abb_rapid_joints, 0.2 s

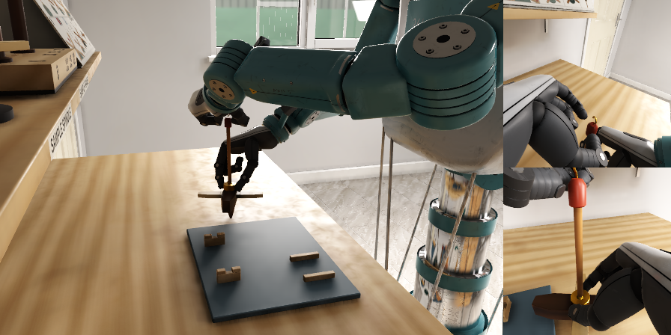R joints 11 23 -43 105 -14 -54 102, 466 -90 74, 34 55 -76, 85 -53 0, 11, tips 16 28 124, 16 63 125, 6 45 62. L joints 58 16 -68 73 95 -45 14, 470 -89 198, -48 -59 -65, -80 60 4, 14, tips 17 -26 107, 17 -68 108, 6 -43 74. Torso joints 399. Base. Camera 582 716 388, -18 -93 -33, -98 19 1
T_ROB_R: MoveAbsJ [10.9,23.4,-42.8,105.5,-13.7,-53.6,102.5], vmax, fine, tool0;
T_ROB_R: g_MoveTo 11.0;
T_ROB_R: Set_thumb [15.6,28.1,124.0];
T_ROB_R: Set_index [16.0,63.3,125.3];
T_ROB_R: Set_middle [6.4,45.0,62.5];
T_ROB_L: MoveAbsJ [58.0,15.9,-67.6,73.3,95.1,-44.7,14.0], vmax, fine, tool0;
T_ROB_L: g_MoveTo 14.5;
T_ROB_L: Set_thumb [17.0,-26.1,106.8];
T_ROB_L: Set_index [17.3,-67.8,108.0];
T_ROB_L: Set_middle [6.0,-43.3,74.3];
Set_torso [398.8];
Set_base [0.0,0.0,0.0];

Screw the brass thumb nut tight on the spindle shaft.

T_ROB_R: g_MoveTo 0.0;
T_ROB_R: Set_thumb [16.5,38.1,122.0];
T_ROB_R: Set_index [17.3,51.5,121.7];
T_ROB_R: Set_middle [6.3,45.0,62.4];
T_ROB_L: MoveAbsJ [57.4,15.4,-67.9,73.0,94.5,-44.0,14.0], vmax, fine, tool0;
T_ROB_L: g_MoveTo 8.5;
T_ROB_L: Set_thumb [17.0,-30.2,106.7];
T_ROB_L: Set_index [18.3,-62.8,108.0];
T_ROB_L: Set_middle [6.0,-43.3,75.0];
